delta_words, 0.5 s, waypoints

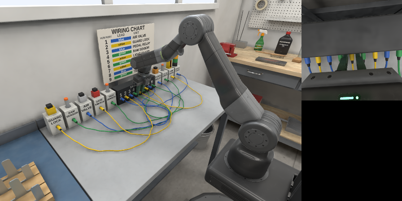R -63 507 971, -18 97 17, 69 0 72, 21. Base. Camera 556, 1 51 86, 100 -1 0

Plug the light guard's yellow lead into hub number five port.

R right 40 up 84 near 38 tipaway 0 open 15 B500500500
